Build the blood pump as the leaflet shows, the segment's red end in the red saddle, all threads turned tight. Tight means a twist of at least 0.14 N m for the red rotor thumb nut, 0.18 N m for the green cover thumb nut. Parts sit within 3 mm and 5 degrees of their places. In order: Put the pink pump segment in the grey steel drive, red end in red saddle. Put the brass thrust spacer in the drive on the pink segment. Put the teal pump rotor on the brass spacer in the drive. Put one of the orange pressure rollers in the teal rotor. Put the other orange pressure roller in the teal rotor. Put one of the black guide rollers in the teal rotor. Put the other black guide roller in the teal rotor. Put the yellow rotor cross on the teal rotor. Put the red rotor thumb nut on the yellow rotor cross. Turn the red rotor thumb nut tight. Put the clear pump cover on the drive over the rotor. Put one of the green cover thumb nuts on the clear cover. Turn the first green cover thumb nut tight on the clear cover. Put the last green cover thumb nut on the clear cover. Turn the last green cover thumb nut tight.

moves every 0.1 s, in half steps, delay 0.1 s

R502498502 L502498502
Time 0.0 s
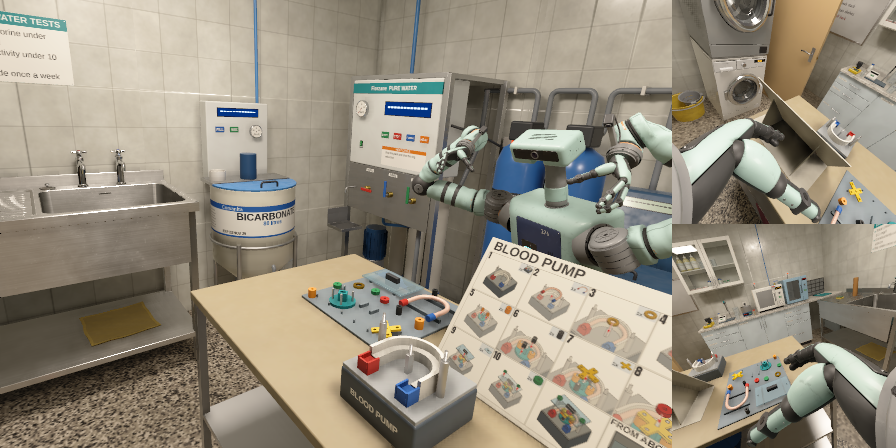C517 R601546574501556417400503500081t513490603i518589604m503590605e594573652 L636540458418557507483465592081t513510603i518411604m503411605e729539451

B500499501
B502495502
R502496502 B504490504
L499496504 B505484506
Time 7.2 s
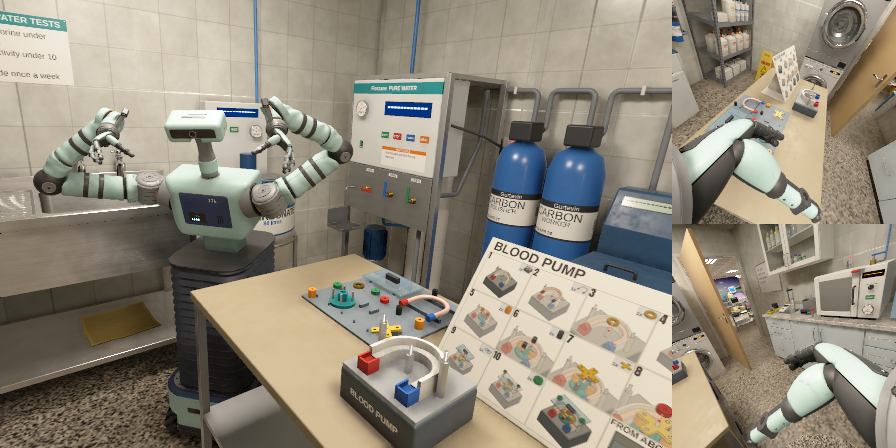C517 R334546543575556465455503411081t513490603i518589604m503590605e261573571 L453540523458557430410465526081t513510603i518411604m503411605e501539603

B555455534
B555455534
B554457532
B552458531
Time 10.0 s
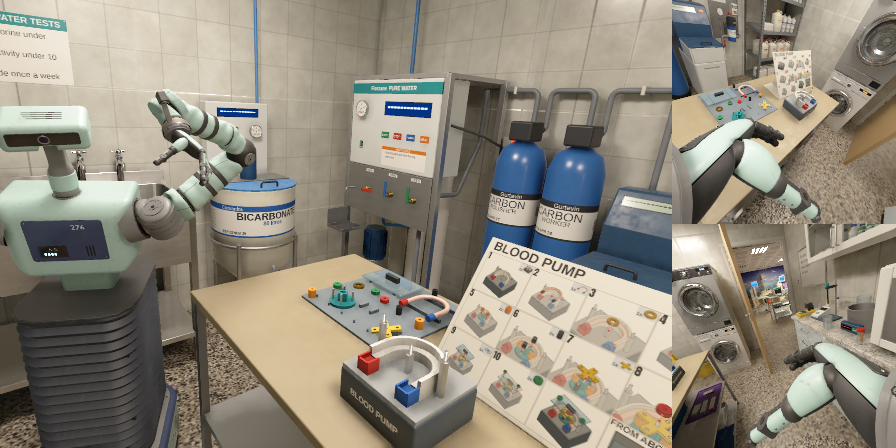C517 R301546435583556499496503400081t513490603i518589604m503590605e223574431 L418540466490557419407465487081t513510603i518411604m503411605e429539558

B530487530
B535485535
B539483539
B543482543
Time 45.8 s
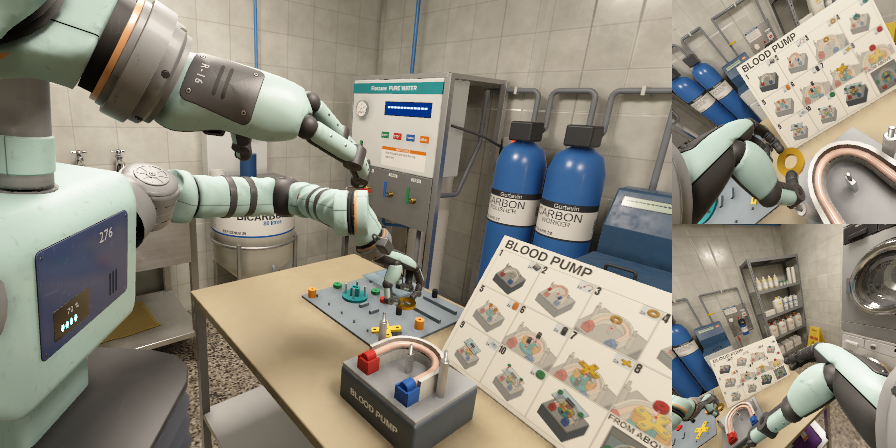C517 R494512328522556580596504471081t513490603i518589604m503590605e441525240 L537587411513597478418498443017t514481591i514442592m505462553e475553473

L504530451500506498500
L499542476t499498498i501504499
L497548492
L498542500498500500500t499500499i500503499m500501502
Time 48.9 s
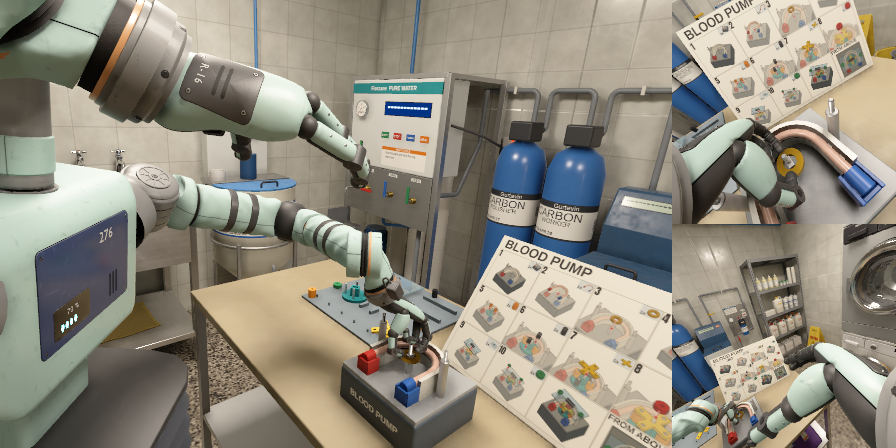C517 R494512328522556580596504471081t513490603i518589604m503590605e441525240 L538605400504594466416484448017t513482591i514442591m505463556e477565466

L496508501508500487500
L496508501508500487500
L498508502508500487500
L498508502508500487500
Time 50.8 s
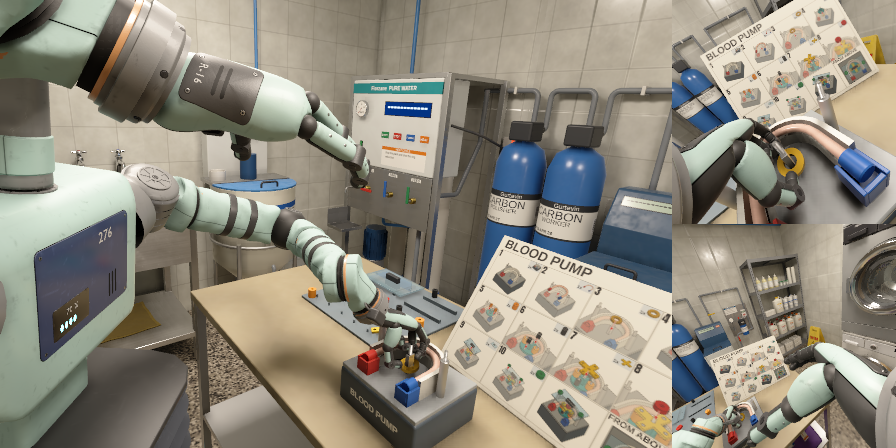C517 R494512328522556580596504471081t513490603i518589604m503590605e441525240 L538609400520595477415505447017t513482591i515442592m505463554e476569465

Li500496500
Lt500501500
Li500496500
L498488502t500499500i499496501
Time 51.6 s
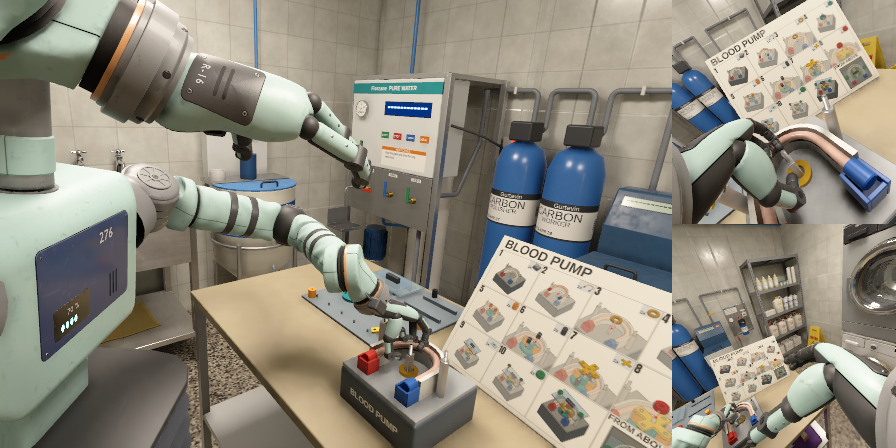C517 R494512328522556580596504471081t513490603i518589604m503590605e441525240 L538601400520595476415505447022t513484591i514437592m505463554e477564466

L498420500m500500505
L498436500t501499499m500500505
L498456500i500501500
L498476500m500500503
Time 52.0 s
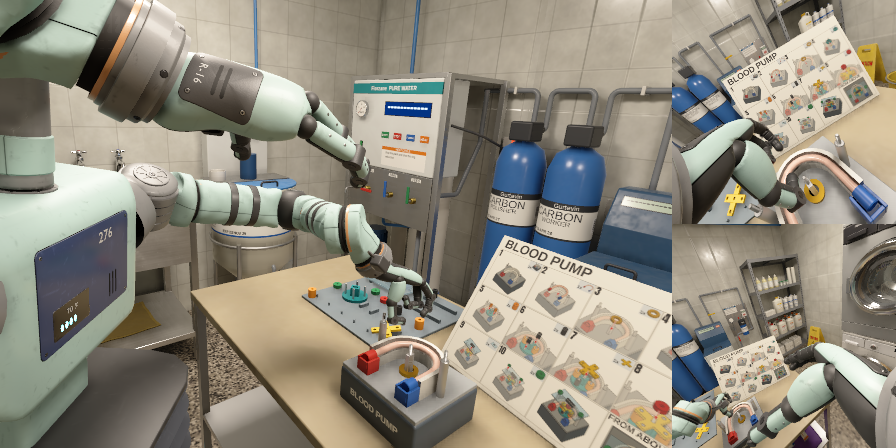C517 R494512328522556580596504471081t513490603i518589604m503590605e441525240 L538586400520595476415505447021t513484591i514438591m505463560e479556466

hold
L498496502
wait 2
Lt500501501i500499502
Lt500504507i498494508
Lt501514513i498484513
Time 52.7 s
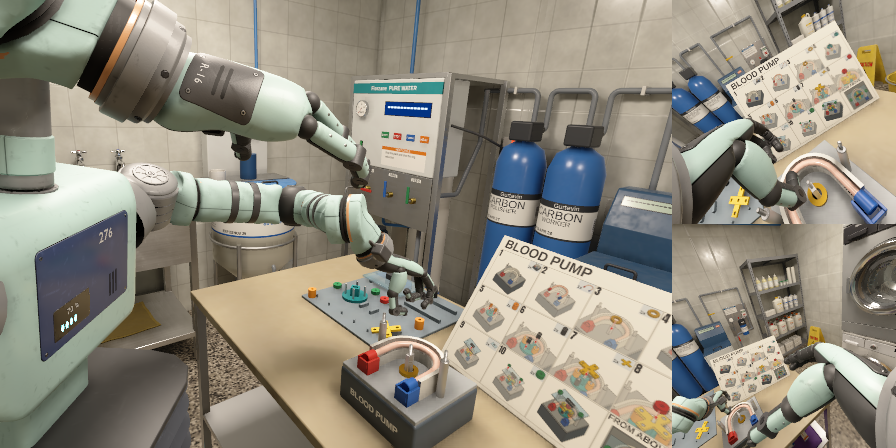C517 R494512328522556580596504471081t513490603i518589604m503590605e441525240 L538584400520595476415504447020t514483591i514437593m505463562e479556466

Lt500522512i499479510
Lt501523506i501483504
Lt498515501i501491500
Li501495499
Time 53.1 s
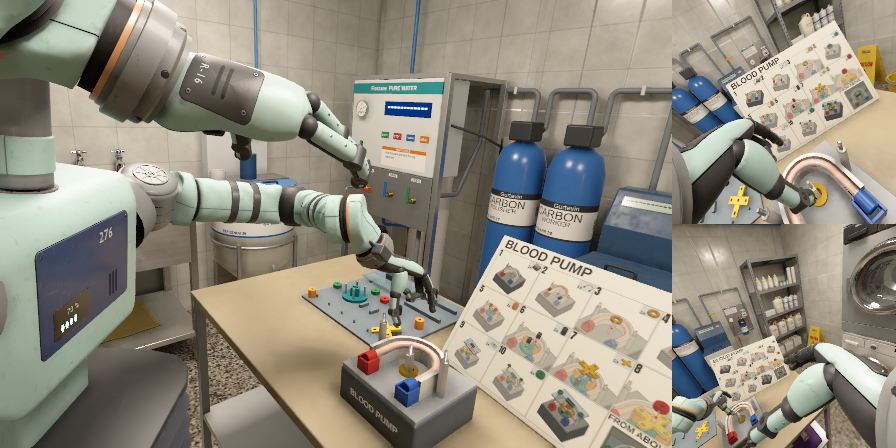C517 R494512328522556580596504471081t513490603i518589604m503590605e441525240 L538584400520595476415504447055t515507604i512415604m505463562e479556466

hold
hold
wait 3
L495496521500494498500t500494501i500506501
L492496545500488498500t500488501i500513501
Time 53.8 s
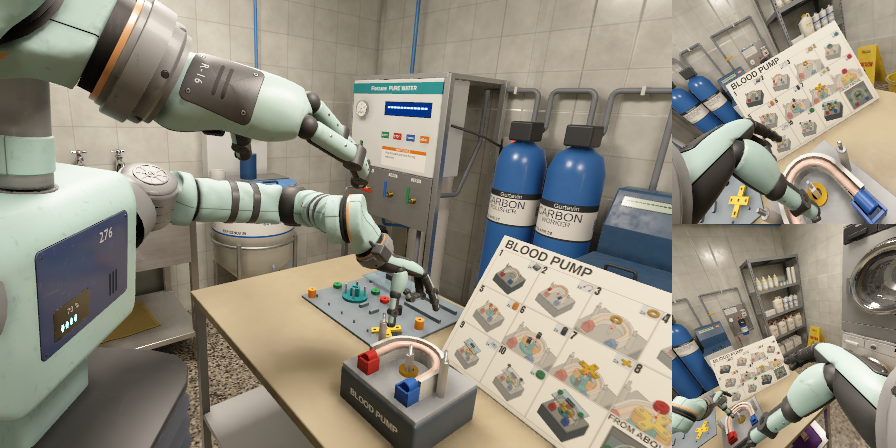C517 R494512328522556580596504471081t513490603i518589604m503590605e441525240 L538584401520595476415505447060t513510603i513411604m505463562e479555467

L489498570501482496500t500485501i500517501
L486498591501476496500t500487500i500515500
L483502603499474494500t500488500i500514501
L484506607499474494500t500487500i500506500
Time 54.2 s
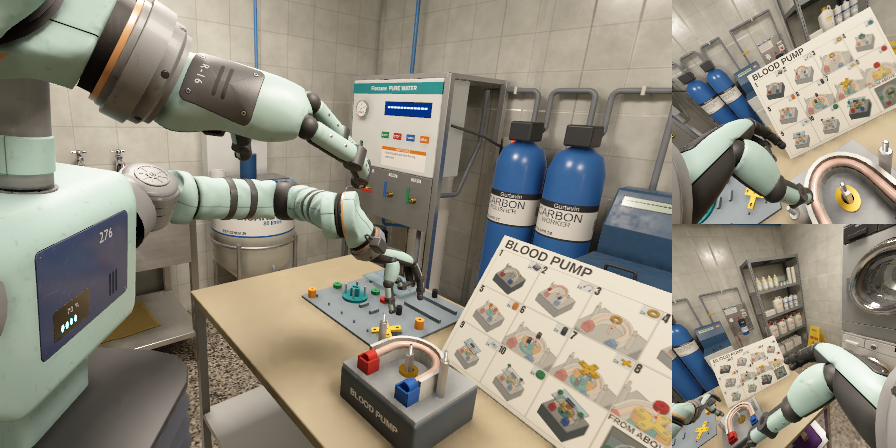C517 R494512328522556580596504471081t513490603i518589604m503590605e441525240 L536584418526594480425507435035t513494605i513430605m505463562e470553479

L484512605499474494500t500494500i500505500
L484518605499474492500t500497500i500504500
L485524603499474490500t500498500
L485528601499474492500t500499500i500502500
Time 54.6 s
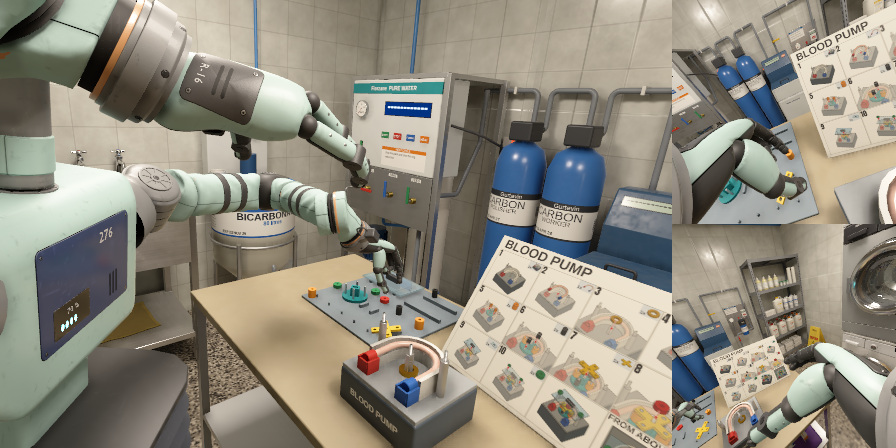C517 R494512328522556580596504471081t513490603i518589604m503590605e441525240 L533588441535592485440510421023t513486605i513437605m505463562e456552490

L485530601502476500500t500491499i500508499m500500498
L487532599503478508500t500498500i500502500m500501500
L490530590504478518500i500499500m500500501
L492526580508480527500m500500501
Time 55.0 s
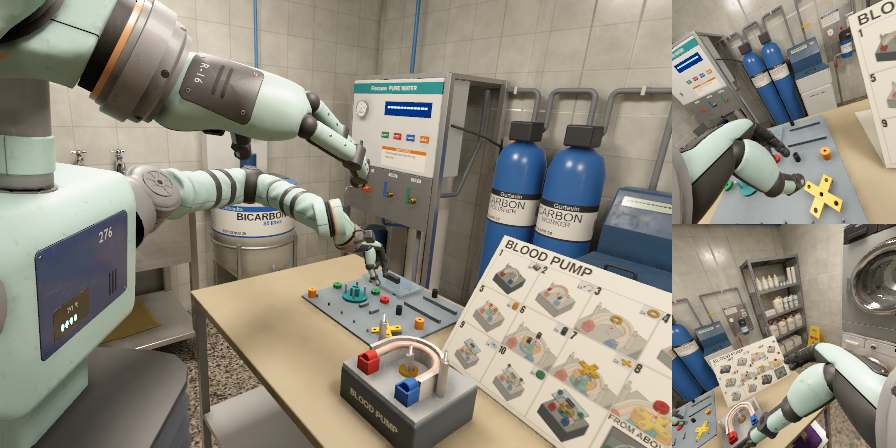C517 R494512328522556580596504471081t513490603i518589604m503590605e441525240 L530595464535593492454510412016t513481604i513442605m505464562e447550495

L495524567508484531500e511496494
L496522557508488533500e523496489
L496520549509490535500e526504486
L496518545509490535500
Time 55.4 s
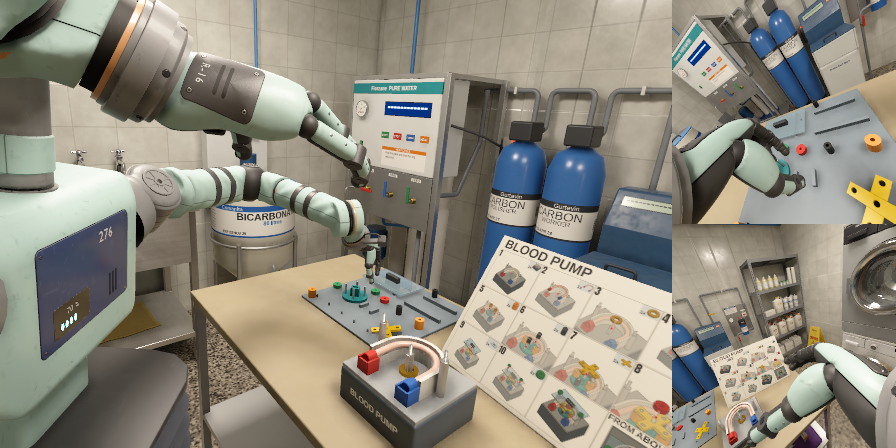C517 R494512328522556580596504471081t513490603i518589604m503590605e441526240 L529602479512599500463505407019t513483605i513439605m505463562e451550493

L498516545508490533500
L498518545508490533500
L496520545509492535500
L496520545509492535500
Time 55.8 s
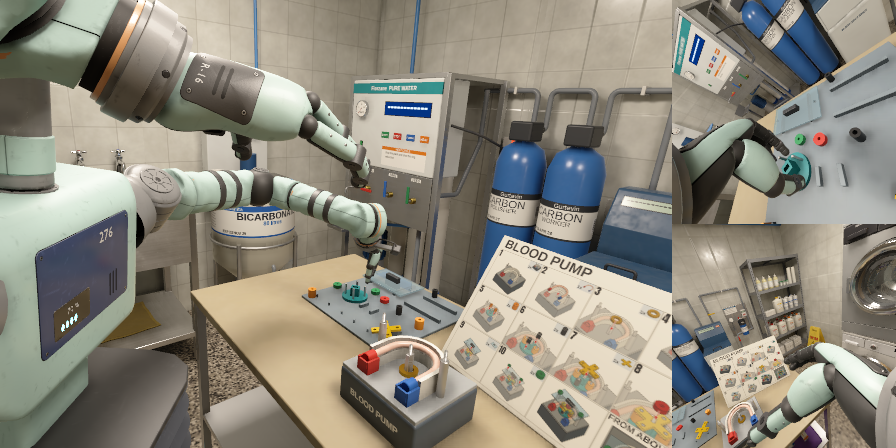C517 R494512328522556580596504471081t513490603i518589604m503590605e441525240 L528606489485599506469501405019t513483605i513439605m505463562e458552489

L498518545508490531500
L499516540508492529500
L498512529507494523500
L496508519506496513500
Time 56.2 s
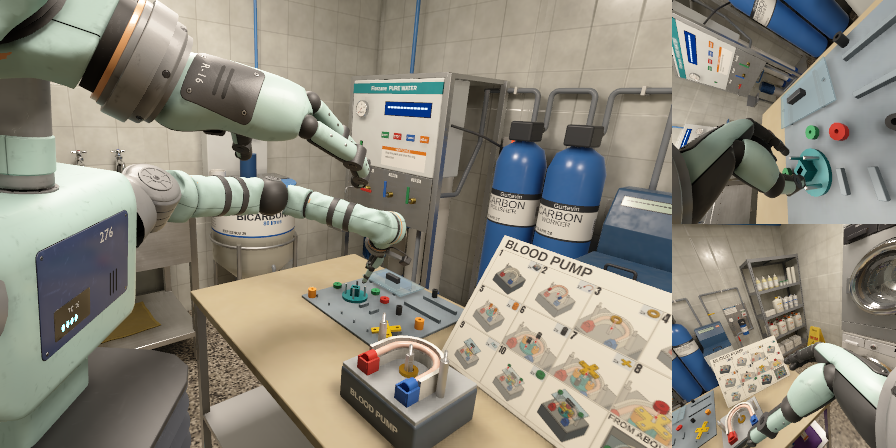C517 R494512329522556580596504471081t513490603i518589604m503590605e441525240 L527611499460591509476499403019t513483605i513439605m505463562e465556482

L496504513503498508500
L497502508503498506500
hold
hold
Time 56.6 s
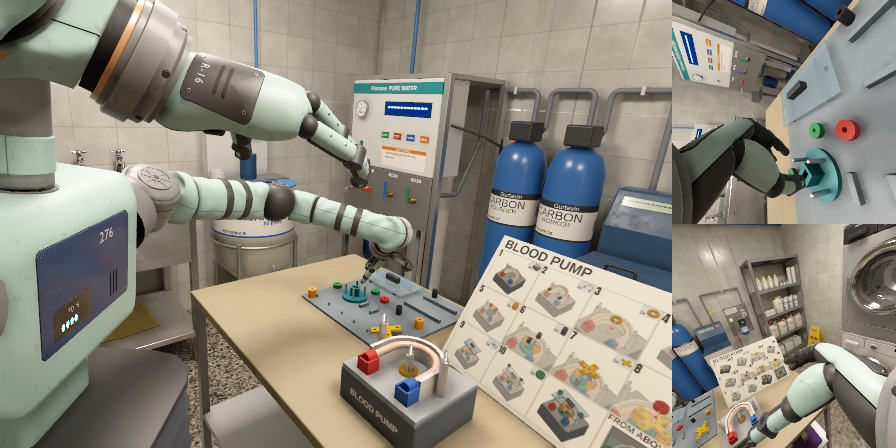C517 R494512328522556580596504471081t513490603i518589604m503590605e441525240 L526612502454588510478500402019t513483605i513439605m505463562e467558480

L498496498500500500500
hold
L496498501
L490510499
L484522498
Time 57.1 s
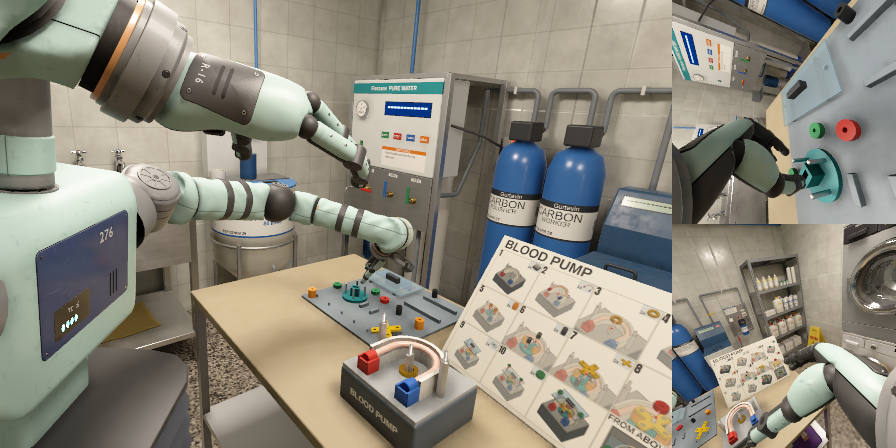C517 R494512328522556580596504471081t513490603i518589604m503590605e441525240 L526613502454588510478500402019t513483605i513439605m505463562e467558481

L484526500
L484524500
L486520500
L488516502
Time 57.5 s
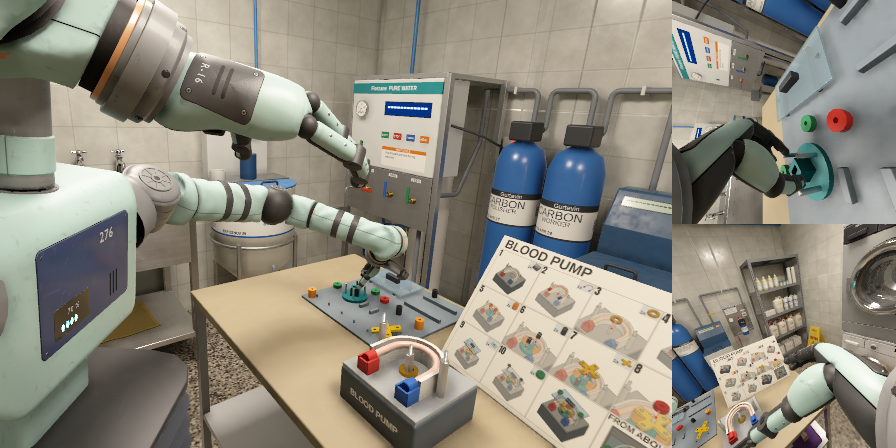C517 R494512329522556580596504471081t513490603i518589604m503590605e441525240 L523619502454588510478500403019t513483605i513439605m505463562e465560482

L492508501
Li499499500
hold
Lt500494500i500504500
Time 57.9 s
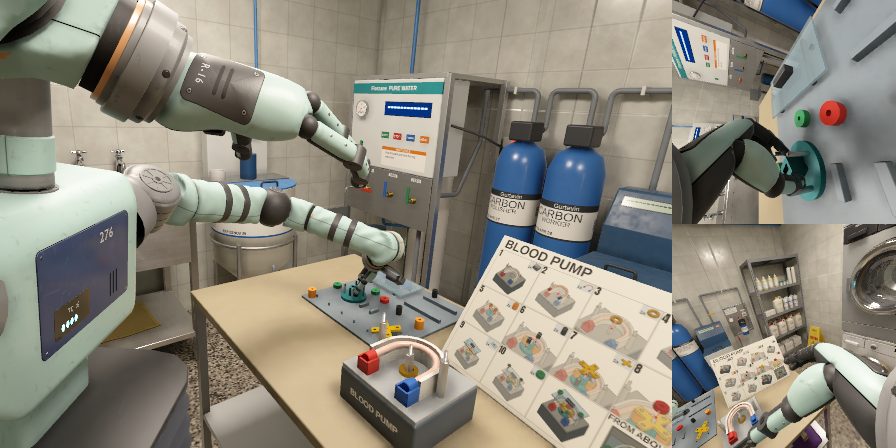C517 R494512328522556580596504471081t513490603i518589604m503590605e441525240 L522621502454588510478500403019t513483605i513439605m505463562e465561482

hold
Li500505500
Lt500495500i500505500
Lt500501500i500504500
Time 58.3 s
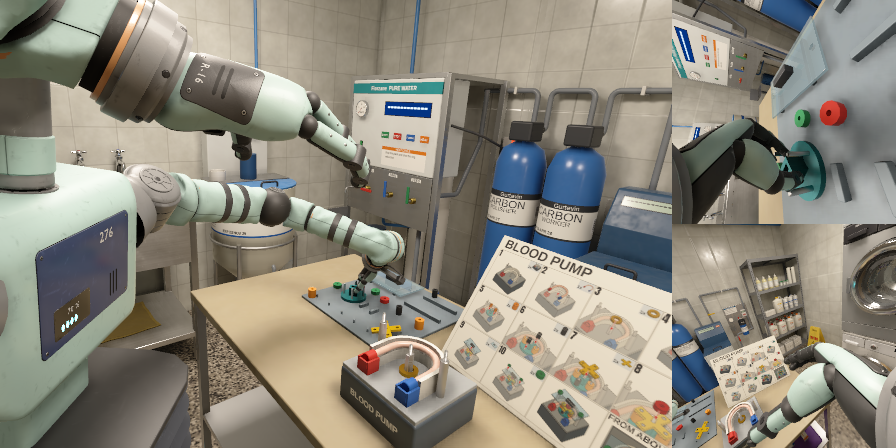C517 R494512328522556580596504471081t513490603i518589604m503590605e441525240 L522621502454588510478500402012t513478605i513443605m505463562e465561482

Lt500501500i500505500
Lt500495499i500504499
Lt501487496i502511496m500500498
Lt502480493i503517493m500500497
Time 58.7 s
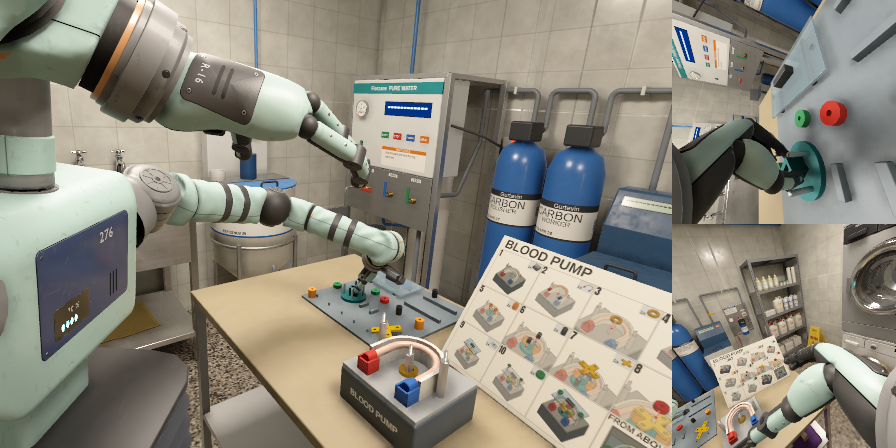C517 R494512329522556580596504471081t513490603i518589604m503590605e441525240 L522621502454588510478500402010t513477605i513446605m505463562e465561482

Lt502480493i503517493
Li502517494m500500497
hold
Lm500500497
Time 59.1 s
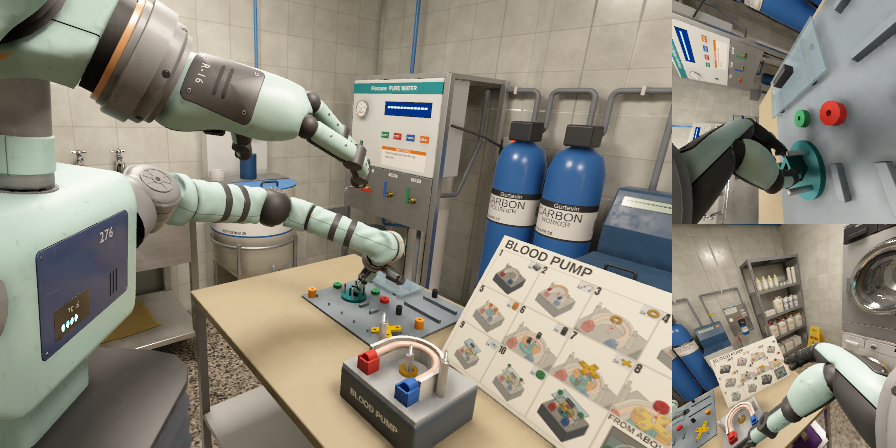C517 R494512328522556580596504471081t513490603i518589604m503590605e441525240 L522621502454588510478500402008t513475604i513447605m505463559e465561482

Lt501482494i503518493
hold
Lm500500497
hold
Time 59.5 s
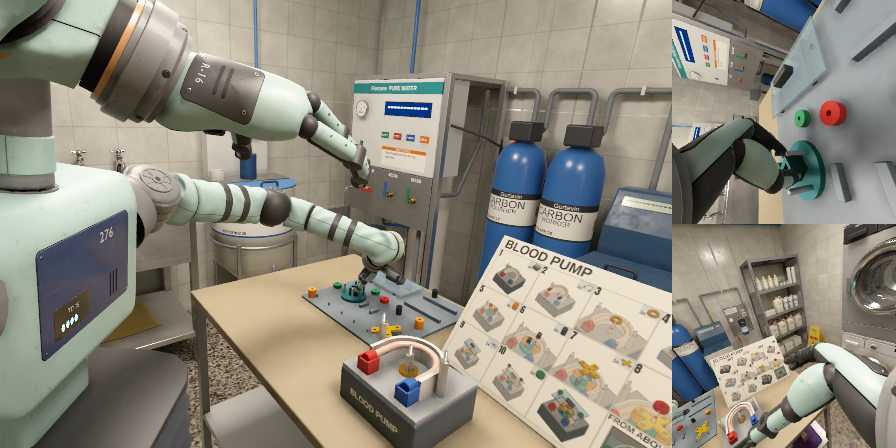C517 R494512329522556580596504471081t513490603i518589604m503590605e441525240 L522621502454588510478500402008t513475604i513447605m505463556e465561482

L497496496
hold
Lm500499499
hold
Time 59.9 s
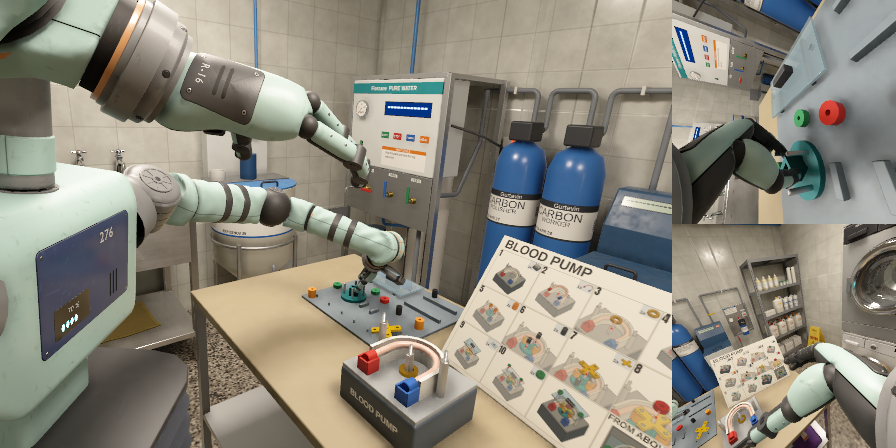C517 R494512328522556580596504471081t513490603i518589604m503590605e441525240 L522621502454588510478500402008t513475604i513447605m505462553e465561482

hold
L496478501
L498458498500502500500
L498442486500508500500
L500434472500516500500
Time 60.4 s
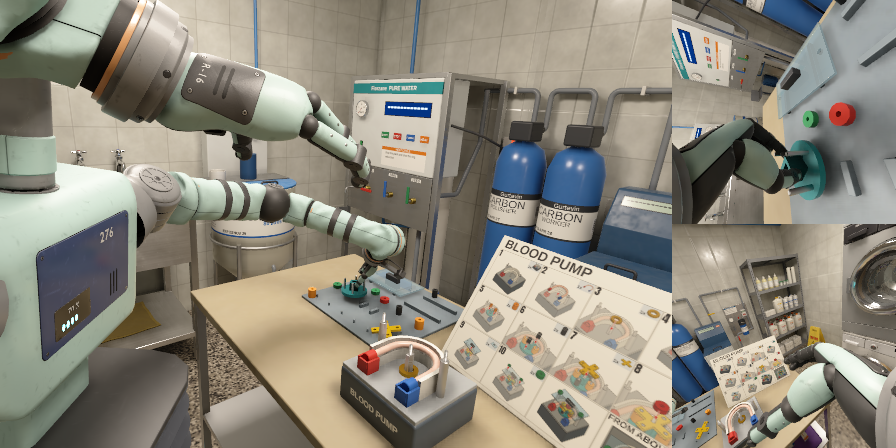C517 R494512329522556580596504471081t513490603i518589604m503590605e441525240 L522614500455588512475500403008t513475604i513447605m505462553e463557484

L502444457500524500500
L505460445502532502500
L506468439502536502500
L504470439500536500500
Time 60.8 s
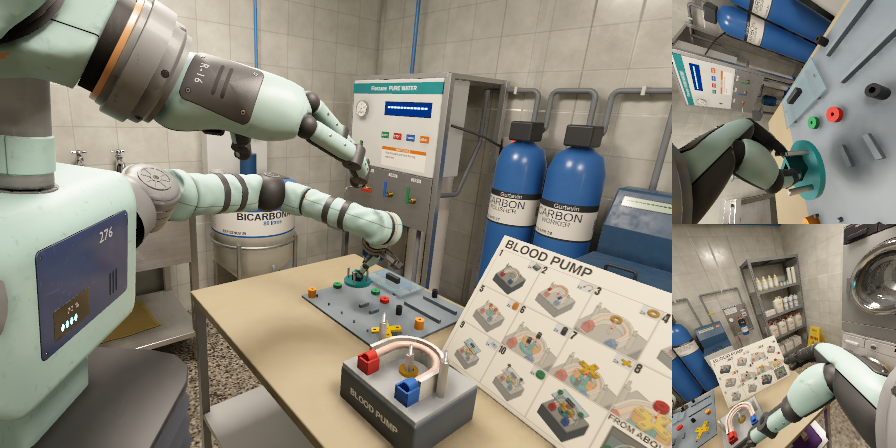C517 R494512328522556580596504471081t513490603i518589604m503590605e441525240 L523604490458588523453501412008t513475604i513447605m505462553e462552486

L504470439500536500500
L504470441500536500500
L504470441500536502500
L504470439500536502500
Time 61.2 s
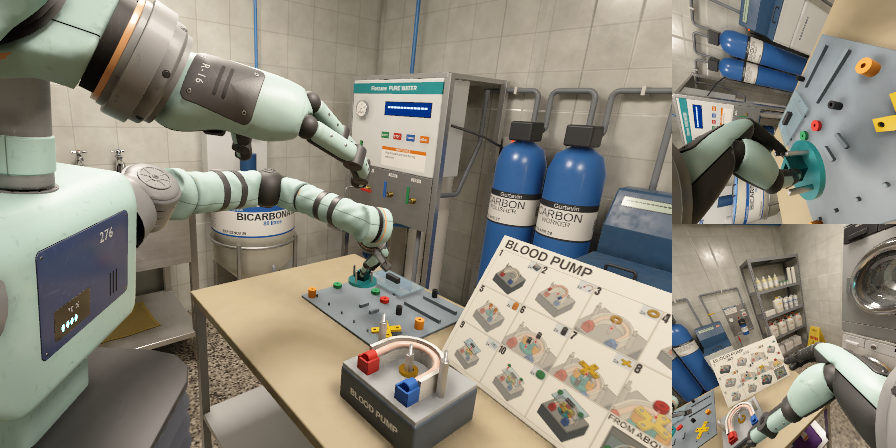C517 R494512328522556580596504471081t513490603i518589604m503590605e441525240 L525598477466588534430501428008t513475604i513447605m505462553e461550486

L504470439500534500500
L504470441500534500500
L504470441500536500500
L502470441500536500500
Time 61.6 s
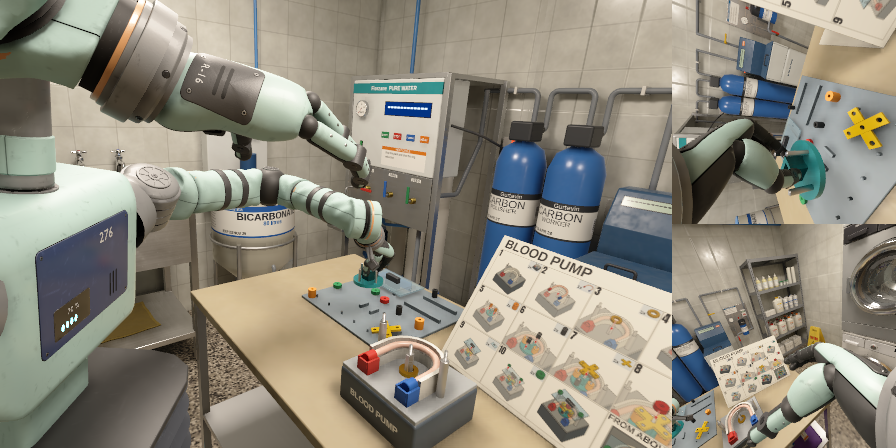C517 R494512328522556580596504471081t513490603i518589604m503590605e441525240 L527592463477587543413502450008t513475604i513447605m505462553e463549485

L502470441500536500500
L502470441500536500500
L502470441500536500500
L504470441500536502500
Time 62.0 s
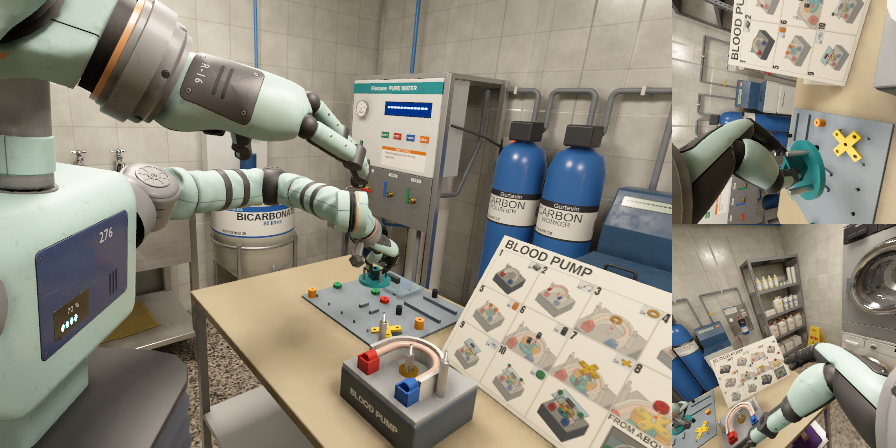C517 R494512328522556580596504471081t513490603i518589604m503590605e441525240 L528586450490587548403502476008t513475604i513447605m505462553e465549484

L504472443502536500500
L503476443502536500500
L502480441500536500500
L502482441500536500500
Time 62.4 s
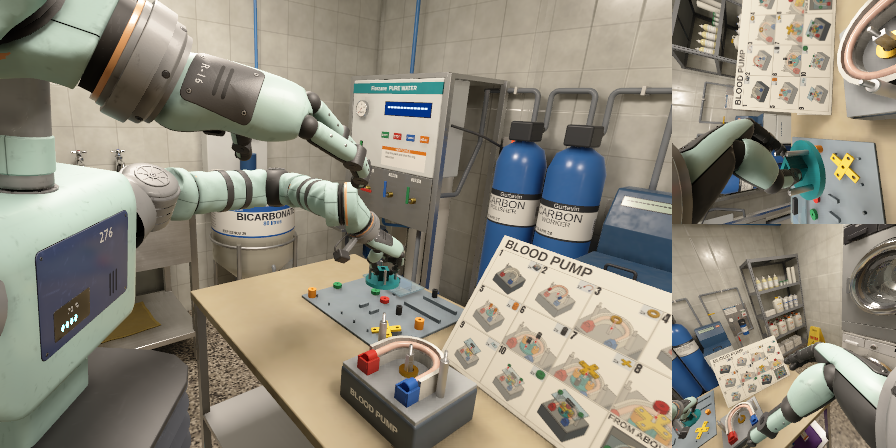C517 R494512328522556580596504471081t513490603i518589604m503590605e441525240 L530581437504587550400502504008t513475604i513447605m505462553e468549481

L503484443500536500500
L503488443500536500500
L503490443500536500500
L503492443500538500500
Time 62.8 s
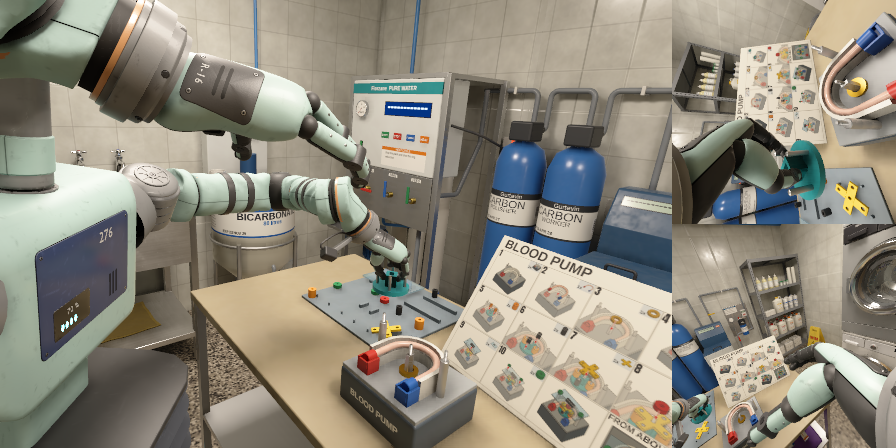C517 R494512328522556580596504471081t513490603i518589604m503590605e441525240 L532579424517586548405501532008t513475604i513447605m505462553e471551478

L503496445500538500500
L503498445500536500500
L505498445500536500500
L504498443500536500500e513524478
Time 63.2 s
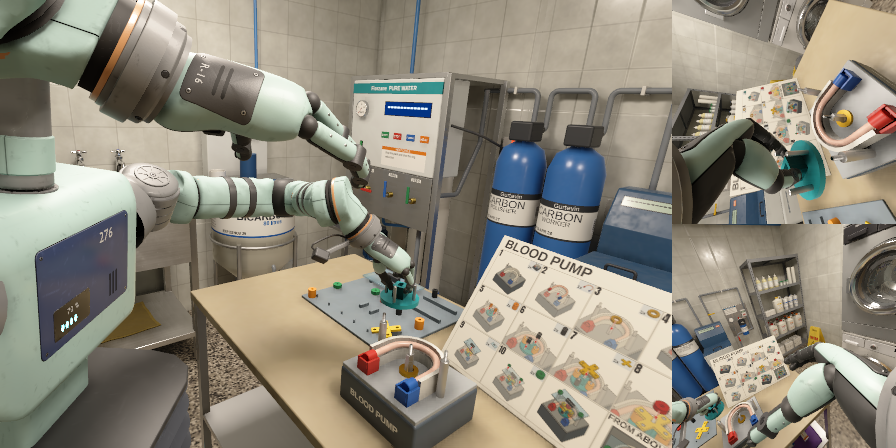C517 R494512328522556580596504471081t513490603i518589604m503590605e441525240 L533579411530586542418501557008t513475604i513447605m505462553e474554474

L503500443500536500500
L501504447500536500500
L502516455500530500500
L502528467500522500500
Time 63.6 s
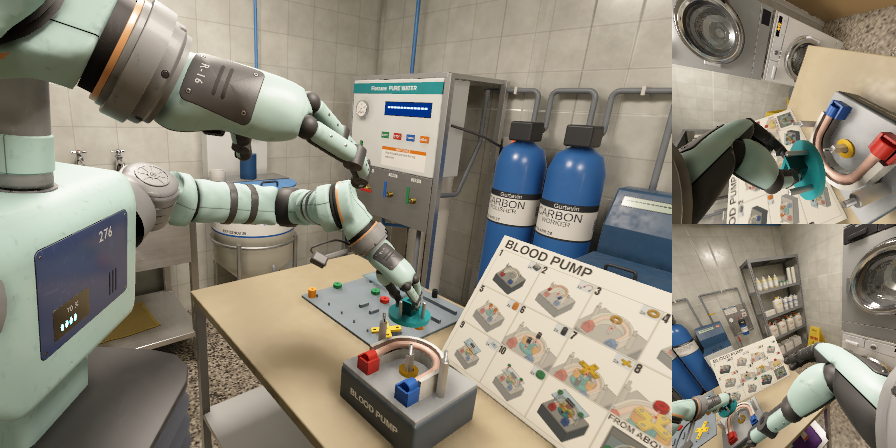C517 R494512328522556580596504471081t513490603i518589604m503590605e441525240 L535580400538586534434500575008t513475604i513447605m505462553e476558470

L500534482500512498500
L497534496
L496520501500502500500
hold
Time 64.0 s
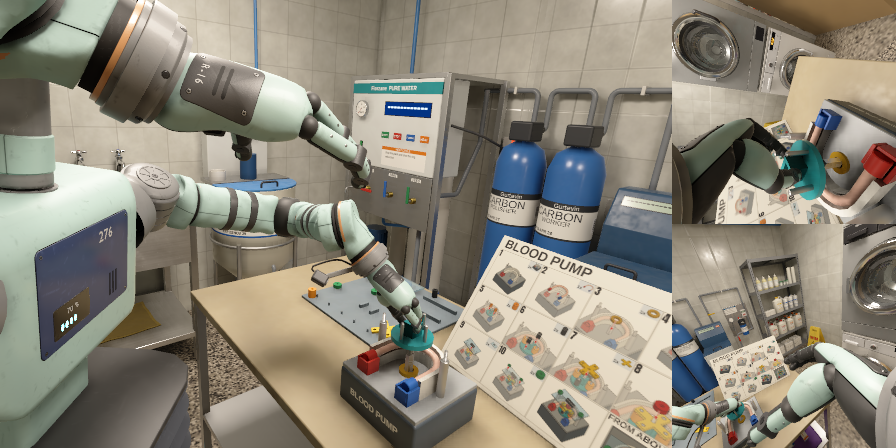C517 R494512328522556580596504471081t513490603i518589604m503590605e441525240 L535588397541586531440500580008t513475604i513447605m505462553e476564468

hold
hold
L500498502498500500500
L501500504496500503500
L498502502
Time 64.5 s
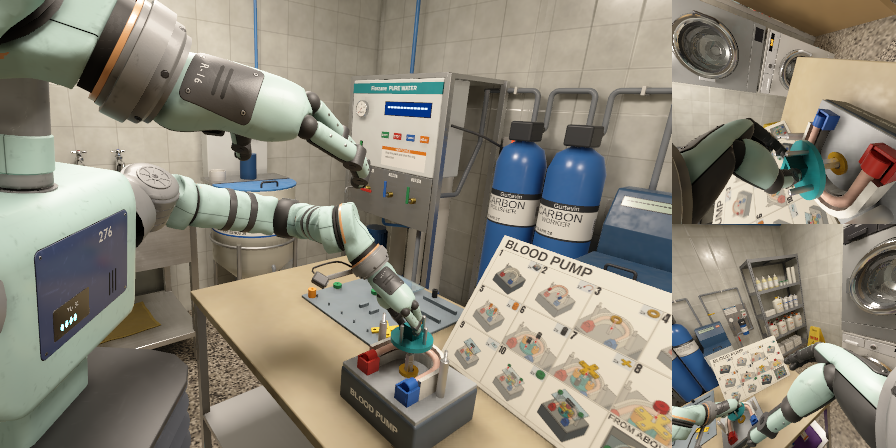C517 R494512328522556580596504471081t513490603i518589604m503590605e441525240 L536589397541586530440500580008t513475604i513447605m505462553e475564469

L498504502
L498506500
L498506500
L498508500
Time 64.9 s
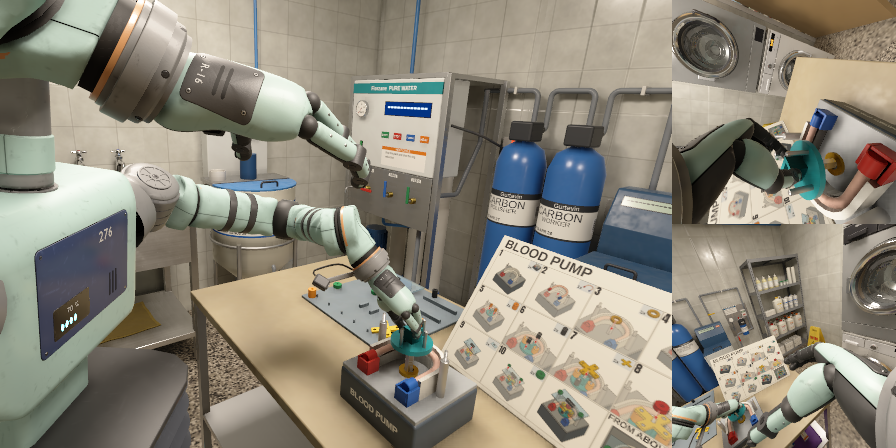C517 R494512328522556580596504471081t513490603i518589604m503590605e441525240 L536590397540587530440500580008t513475604i513447605m505462553e475565469

L496508501
L496506501
L498506502
L498508502
